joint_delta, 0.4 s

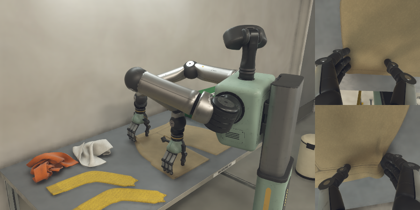R joints 97 9 -122 58 -64 22 75, 663 -112 26, 1 3 -100, 38 92 3, 84, tips 0 -51 145, 23 50 147, 0 50 147, -23 50 147. L joints 109 13 -124 133 -56 -5 -84, 329 73 22, 1 1 -100, -29 -96 -1, 84, tips 0 51 145, 23 -50 147, 0 -50 147, -23 -50 147. Torso joints 685. Base. Camera -264 1267 814, 48 -81 -34, -86 -51 2

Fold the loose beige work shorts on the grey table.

R491496498491505498497501t500500500i500500500m500500500r500500500 L491498494494502492495501t500500500i500500500m500500500r500500500 B500500500
